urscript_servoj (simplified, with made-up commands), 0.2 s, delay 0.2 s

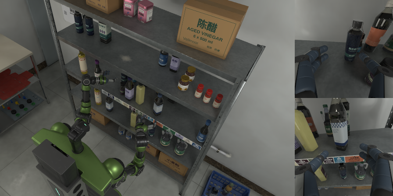R joints 4 35 146 45 -98 97, 581 -167 1032, 98 1 -17, 1 -100 0, 78, tips 0 -48 146, 12 47 146, -12 47 147. L joints 23 56 105 65 -94 82, 735 322 1090, 97 -6 -26, -6 -100 0, 78, tips 0 47 145, 12 -47 146, -12 -47 147. Torso joints 272. Base. Camera -366 -645 2442, 59 32 -74, 55 -83 8
right: servoj([0.0667, 0.6134, 2.5457, 0.7791, -1.7156, 1.6920])
right: rq_move(98)
right: set_thumb([0.000, -0.048, 0.146])
right: set_index([0.012, 0.047, 0.146])
right: set_middle([-0.012, 0.047, 0.147])
left: servoj([0.3978, 0.9793, 1.8381, 1.1336, -1.6361, 1.4343])
left: rq_move(98)
left: set_thumb([0.000, 0.047, 0.145])
left: set_index([0.012, -0.047, 0.146])
left: set_middle([-0.012, -0.047, 0.147])
set_torso([0.272])
set_base([0.000, 0.000, 0.0000])

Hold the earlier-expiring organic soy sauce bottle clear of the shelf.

right: servoj([-0.3336, 0.6602, 2.4863, 0.0508, -1.7482, 1.7241])
left: servoj([0.5350, 0.9509, 1.9362, 1.2716, -1.6991, 1.4867])
left: rq_move(96)
left: set_thumb([0.000, 0.048, 0.146])
left: set_index([0.012, -0.048, 0.146])
set_base([0.000, 0.000, -0.0001])
